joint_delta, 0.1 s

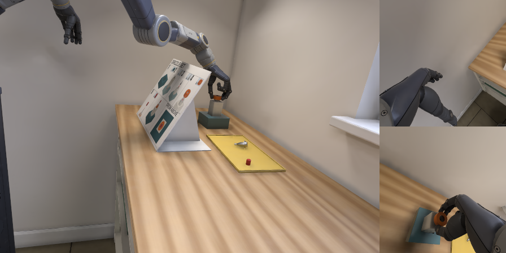R joints 4 52 2 30 -35 -63 66, 674 -338 973, 0 0 -100, 51 -86 0, 30, tips 15 25 124, 24 70 126, 6 70 125, -10 40 65, -21 39 59. L joints 62 43 -93 131 11 -109 70, 387 200 1131, 0 -1 -100, -91 -42 0, 96, tips 15 12 123, 21 -106 124, 4 -106 125, -13 -107 122, -28 -104 102. Torso joints 788. Base. Camera -421 -699 1184, 88 38 -30, 43 -90 12

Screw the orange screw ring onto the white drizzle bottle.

R538432499615629578207484t501513497i499493498m500494498r500500497l501500497 L500500500499500501500500 B500500500
